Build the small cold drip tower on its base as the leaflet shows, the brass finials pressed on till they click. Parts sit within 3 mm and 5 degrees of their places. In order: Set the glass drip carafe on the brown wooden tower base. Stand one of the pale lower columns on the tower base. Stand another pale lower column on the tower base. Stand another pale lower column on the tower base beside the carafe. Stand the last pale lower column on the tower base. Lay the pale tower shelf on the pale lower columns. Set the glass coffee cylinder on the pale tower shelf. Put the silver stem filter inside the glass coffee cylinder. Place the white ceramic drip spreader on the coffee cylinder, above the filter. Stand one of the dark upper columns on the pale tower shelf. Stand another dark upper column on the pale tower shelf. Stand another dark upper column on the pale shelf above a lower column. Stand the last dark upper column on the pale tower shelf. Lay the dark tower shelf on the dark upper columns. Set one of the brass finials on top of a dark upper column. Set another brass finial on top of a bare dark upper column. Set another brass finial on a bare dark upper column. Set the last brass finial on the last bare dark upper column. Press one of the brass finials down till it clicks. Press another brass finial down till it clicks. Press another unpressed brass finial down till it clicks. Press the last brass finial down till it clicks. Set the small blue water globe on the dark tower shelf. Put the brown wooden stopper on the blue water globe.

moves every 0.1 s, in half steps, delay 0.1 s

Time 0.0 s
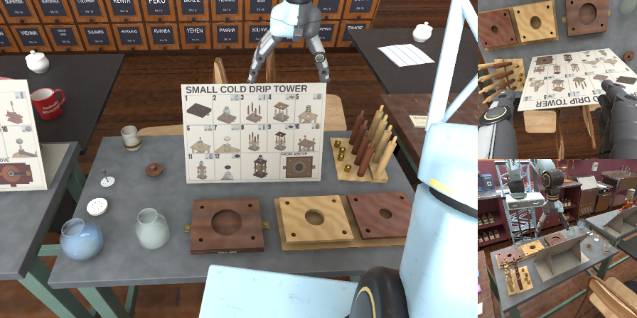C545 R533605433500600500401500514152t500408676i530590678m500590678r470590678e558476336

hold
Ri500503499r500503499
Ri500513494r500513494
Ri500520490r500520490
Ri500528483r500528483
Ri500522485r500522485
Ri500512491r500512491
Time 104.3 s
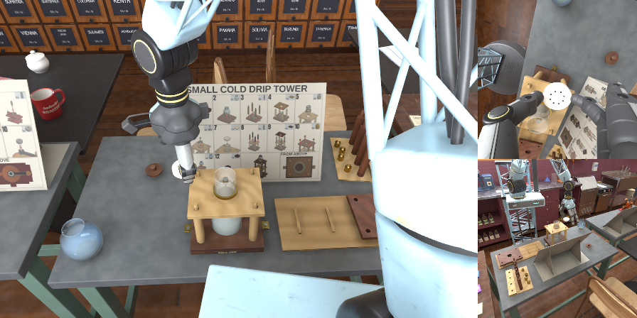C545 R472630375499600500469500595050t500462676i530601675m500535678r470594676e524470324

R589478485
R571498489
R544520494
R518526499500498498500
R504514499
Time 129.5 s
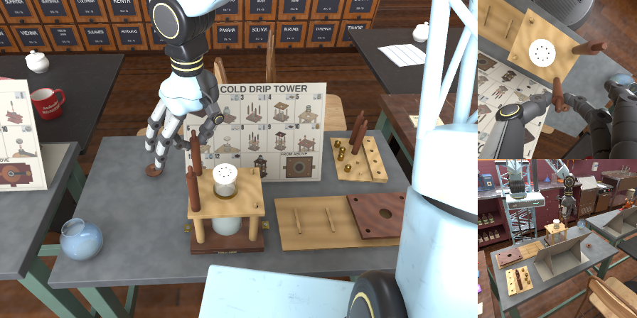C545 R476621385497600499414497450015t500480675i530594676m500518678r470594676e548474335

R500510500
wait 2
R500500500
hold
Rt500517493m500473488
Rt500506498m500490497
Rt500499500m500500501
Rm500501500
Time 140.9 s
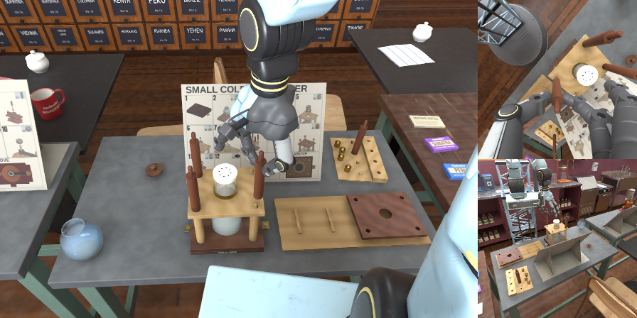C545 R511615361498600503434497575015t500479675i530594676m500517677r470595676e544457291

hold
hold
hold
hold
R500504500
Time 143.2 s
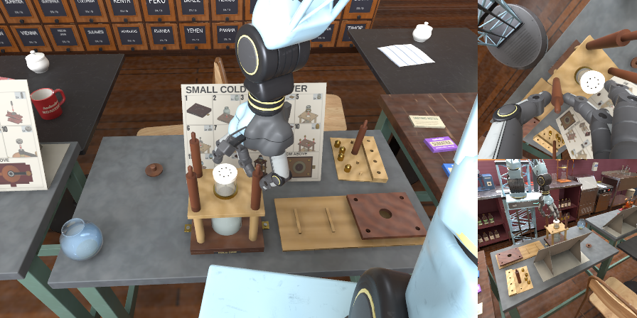C545 R511622360497600502434496575021t500476675i530594676m500520677r470595676e545459300

Ri500520489r500517491
Rt500497500i500517490m500504500r500516490
R500488500t500500501i500514490r500515489
R500470500i500512491r500513490
R500454498
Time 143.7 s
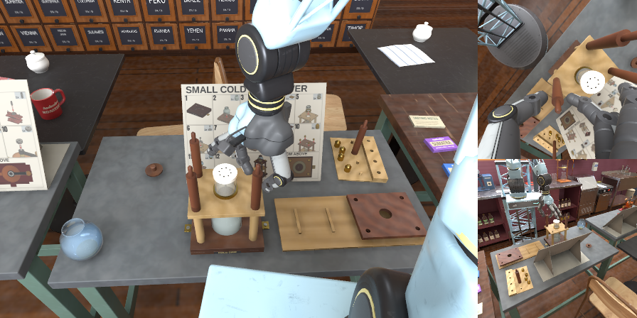C545 R511621360497600502434497575034t500470675i530615665m500527678r470615665e545459298

R500446498i500505496r500505496
R502444502i500502498
R507444507498502500500
R525452522498506500500
R549468544498510500500
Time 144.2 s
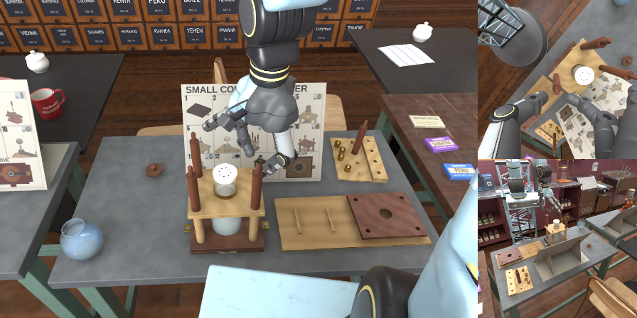C545 R511607361497600503434496575033t500471676i530624657m500527678r470624657e542456283

R567486565498512500500
R575500573500512500500
R577506573500514498500
R577508571500516498500e542514561
R577510573500516498500
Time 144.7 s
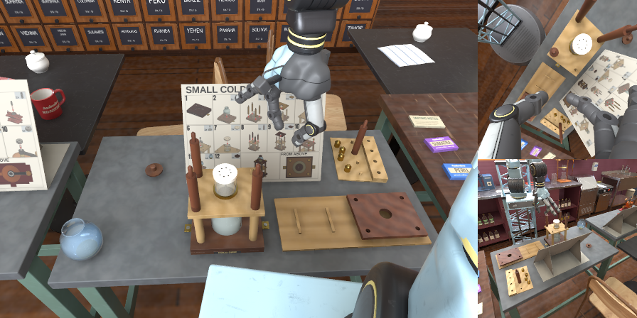C545 R530604379497600501444497583033t500471676i530625657m500527678r470625657e550458294

R579508574500516498500
R577508573502518500500
R577508573502518500500
R577508573500518498500
R577508575500520498500
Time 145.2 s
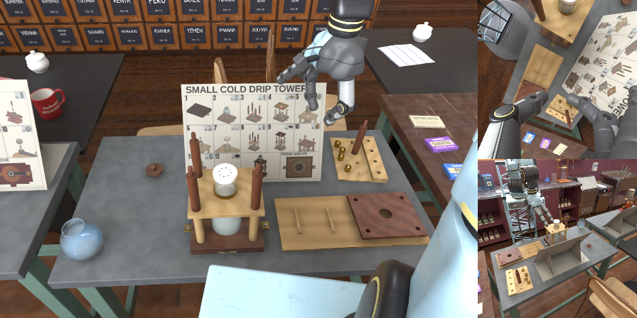C545 R549606396497600501457498590033t500471676i530625657m500527678r470625657e559462307

R575508573502520498500
R577510571502518498500
R577514571502518498500
R575518573500520500500
R575524571500520500500
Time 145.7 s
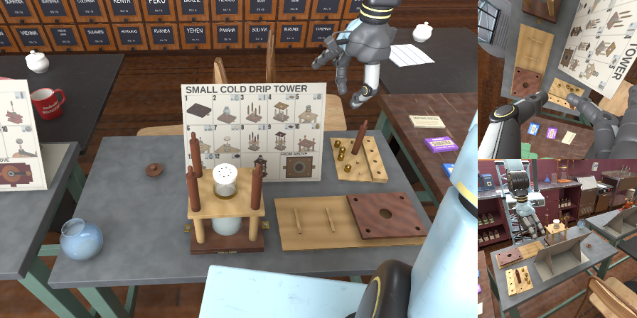C545 R571609416498600501473499596033t500471676i530625657m500527678r470625657e569470322

R574530569502518498500
R570538568502516498500
R565548565502516498500
R560560560502516498500
R555572553502514498500
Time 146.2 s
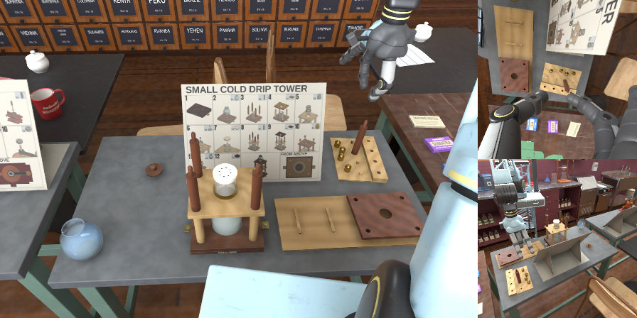C545 R590618434499600500490500600033t500471676i530625657m500527678r470625657e579483339

R543584543502514500500
R531594533502512500500e528562552
R516588519502510500500
R506572509502506498500
R498544502502504498500
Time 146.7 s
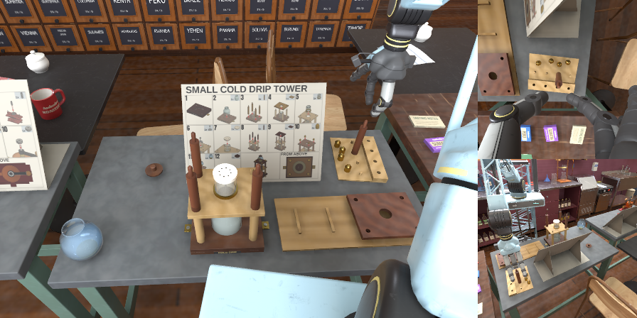C545 R601640445499600500503500600033t500471676i530625657m500527678r470625657e586500354

R498518500
hold
R500500498
hold
hold
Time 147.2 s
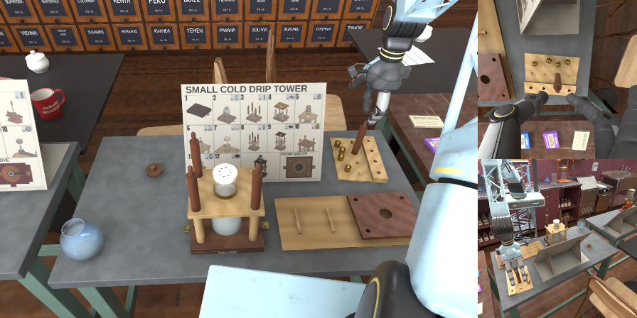C545 R601646445500600500505500600033t500471676i530625657m500527678r470625657e586503357

R500518502
R498538502
R498552500
R500552500
R500548500
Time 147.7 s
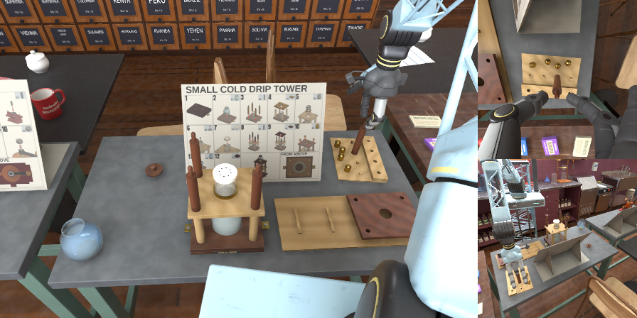C545 R601653445499600500505500600033t500471676i530625657m500527678r470625657e587507359

R500542500
R500526500
hold
hold
hold
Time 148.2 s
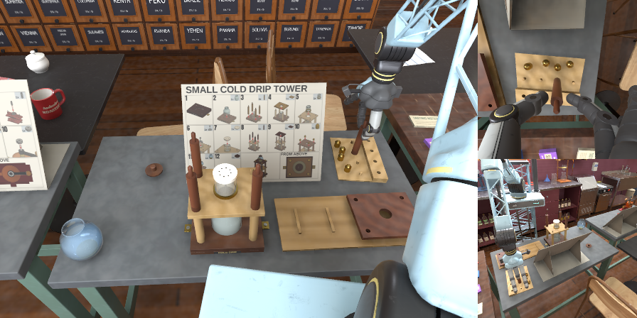C545 R601662445500600500505500600033t500471676i530625657m500527678r470625657e588512363

Rt500502500
Rt500506500m500496501
hold
Rt500506500m500496500
Rt500506500m500494500
Rt500505500m500494500
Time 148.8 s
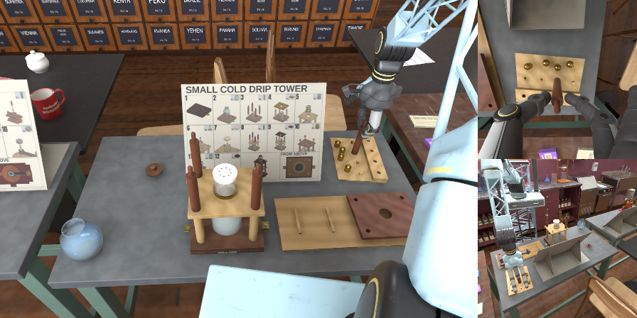C545 R601662445500600500505500600023t500477676i530625657m500523678r470625657e588512363

Rt500505500m500495500
Rt500505498i500499501m500493497r500499501
Rt500513494i500494505m500480491r500495505
Rt500521490i500493506m500468484r500493506
R500496500t500523489i500492506m500465482r500492506
R500478500i500492506r500491507
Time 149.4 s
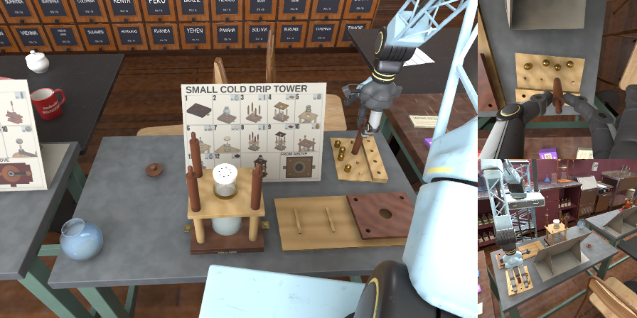C545 R601662445500600500505500600016t500481675i530620660m500520678r470620661e588512363

R500456498i500492506r500494504
R500430498i500492505r500497502
R498412498i500492505
R493400495500498500500i500492505r500502499
R486396490i500492505
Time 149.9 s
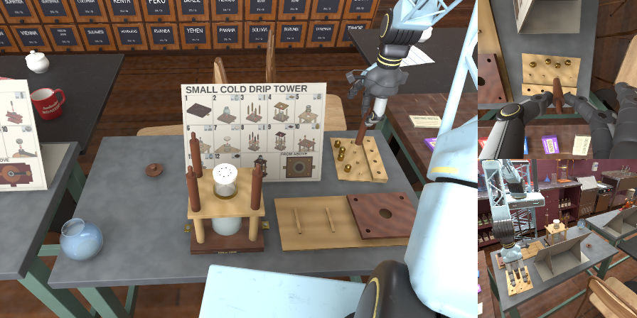C545 R601645445500600501504499600015t500481675i530607670m500520678r470606672e585500355

R472400483i500492505m500465482
R458408471500500500500i500492504
R444420462500498500500e469440445
R432432454e467442445
R423446449i500498501
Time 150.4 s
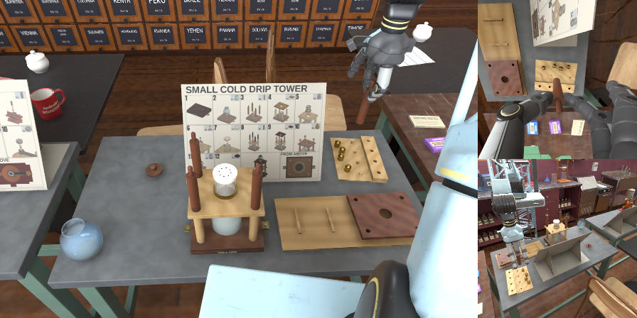C545 R592622439500600502503498600015t500481675i530597675m500520678r470608670e578487344

R417458447
R414468445500498500500
R414474443
R412480442498498502500
R410484442
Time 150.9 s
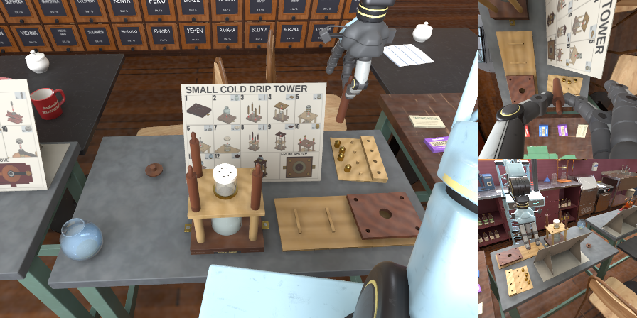C545 R570611425500600502502498600015t500481675i530595676m500520678r470608670e566473329

R412488442500498500500
R412490442500498500500
R410492442
R410492442
R412492442
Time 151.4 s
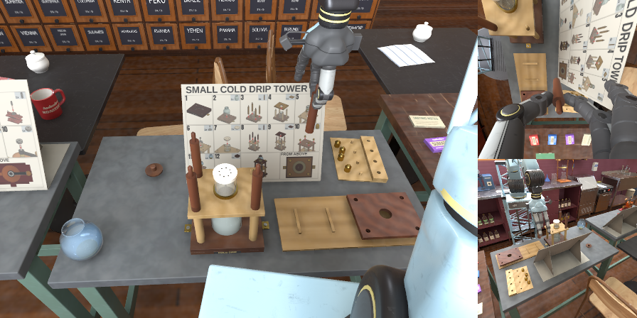C545 R545608409500600503501497600015t500481675i530595676m500520678r470608670e555465318

R412492442500498502500
R412496442
R412502442
R419520446
R428536455500498500500
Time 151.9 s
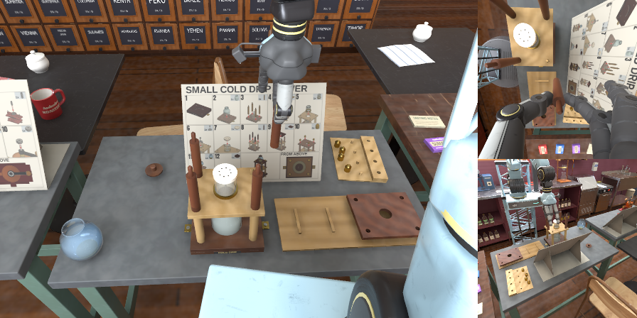C545 R521607393500600503500497600015t500481675i530595676m500520678r470608670e546461307

R454548470
R479546488
R495530497
hold
hold
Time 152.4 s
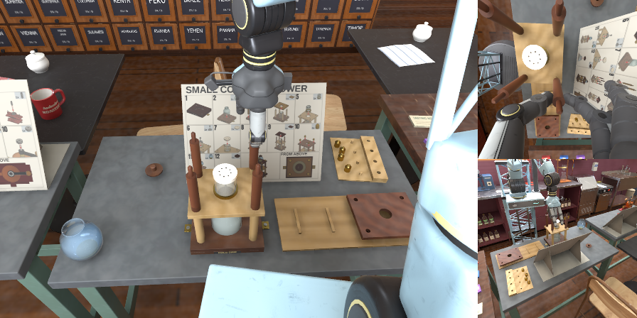C545 R510617387500600503499497600015t500481675i530595676m500520678r470608670e543463312

hold
hold
R498504498
R497506496
R498508498
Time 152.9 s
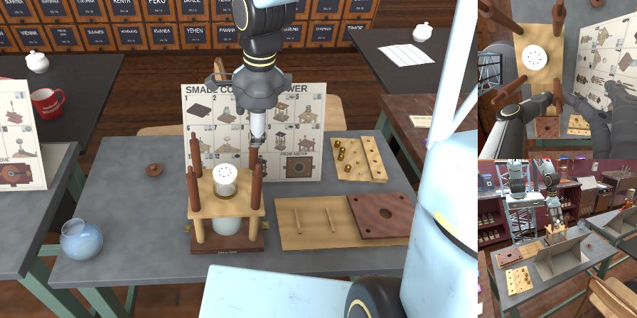C545 R510617386499600503499497600015t500481675i530595676m500520678r470608670e543463312

R500510500
R500510500
R500510500
R500510500
R500510500
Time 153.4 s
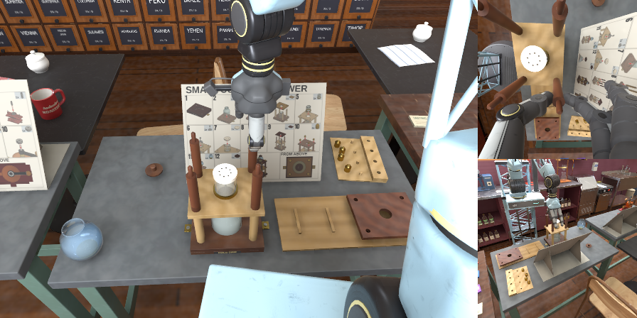C545 R510620386500600503499497600015t500481675i530595676m500520678r470608670e542464314

R500510500
R500508498
hold
hold
hold
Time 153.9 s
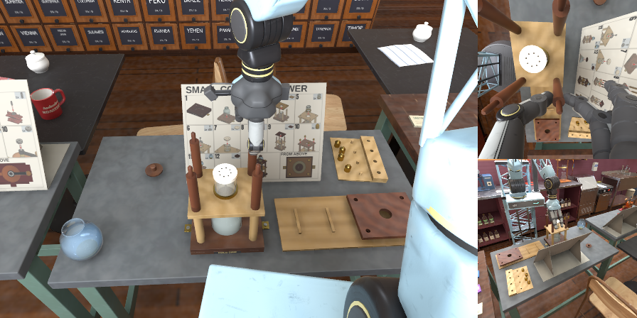C545 R509622386500600503499497600015t500481675i530595676m500520678r470608670e542464316

Rt500511496m500481493
Rt500499500m500499500
Rm500501500
hold
Rt500500499
Rt500499500m500500499
Rt500495500i500502499m500504500r500501499
Rt500491500i500515492m500507500r500508494
Ri500522487m500505500r500509493
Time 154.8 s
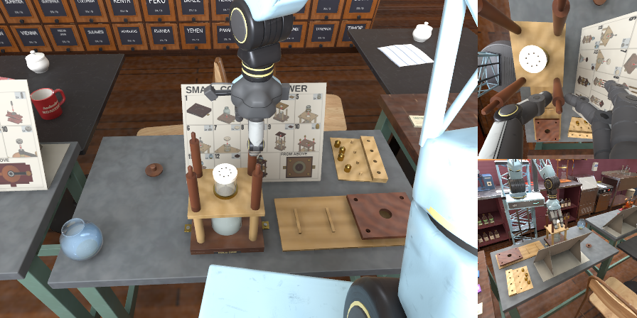C545 R509622386500600503499497600024t500477675i530596676m500524678r470608670e542464316

Rt500495500i500522486m500502500r500511492
Ri500514489r500510492
Ri500509493m500499500
R502490500i500504496r500504496
R502472500r500502498
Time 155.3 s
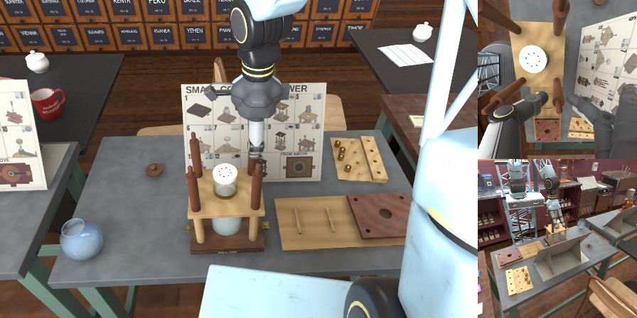C545 R510622386500600503499497600033t500471675i530620661m500527678r470623659e542464316

R500452500i500505496r500502498
R500438500r500505496
R500438500498500500500
R502446500494500501500r500502498
R500464500494500499500
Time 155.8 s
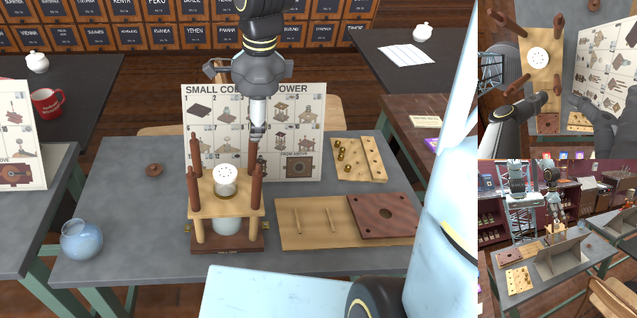C545 R510608386499600503499497600033t500471675i530624657m500527678r470625657e543461306

hold
hold
hold
hold
R514490499t500496500m500504500
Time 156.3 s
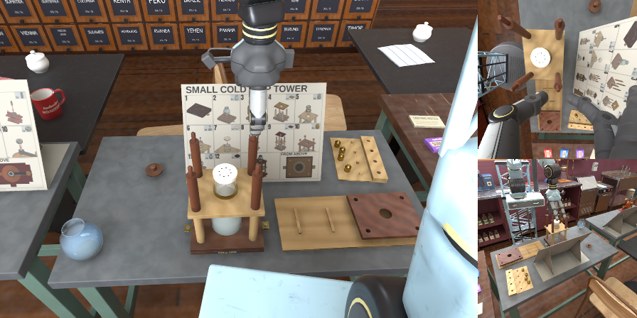C545 R510605386500600501499499600033t500471675i530625657m500527678r470625657e543460304

R530484498t500492500m500508500
R554502494t500489500m500511500
R574532492t500488500m500512500
R584550494t500488500m500511500
R588556493500498500500t500488500m500511500e532510527
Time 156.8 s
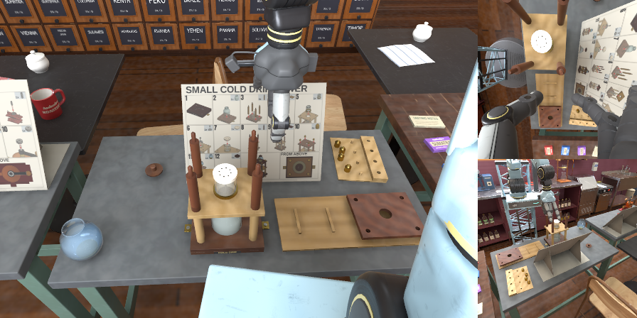C545 R523608385500600501499499600056t500459676i530625657m500539678r470625657e545459302

R590560491t500488500m500512500
R590560491t500488500m500512500
R588560491t500487500m500512500
R586558494t500487500m500512500
R588560491500498500500t500487500m500512500
